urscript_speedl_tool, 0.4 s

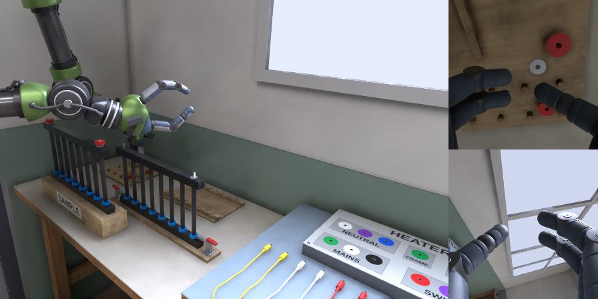R -85 146 727, 91 -25 33, -24 -97 -9, 30, tips 0 -24 146, 12 23 147, -12 23 147. L -371 560 1365, -2 100 3, 56 4 -83, 20, tips 0 19 129, 12 -19 130, -12 -18 130. Base. Camera 619, 1 34 94, 100 -3 0

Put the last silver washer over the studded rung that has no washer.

speedl(in_tool([0.000, 0.000, 0.000, 0.00, 0.00, 0.00]), a=5) # right
rq_move(194) # right
set_thumb([0.000, 0.000, 0.000]) # right
set_index([0.000, 0.000, 0.000]) # right
set_middle([0.000, 0.000, 0.000]) # right
speedl(in_tool([-0.001, 0.028, 0.006, -0.05, 0.00, 0.00]), a=5) # left
rq_move(220) # left
set_thumb([0.000, 0.002, 0.003]) # left
set_index([0.000, 0.005, 0.000]) # left
set_middle([0.000, 0.003, 0.001]) # left
set_base([0.000, 0.000, 0.000])
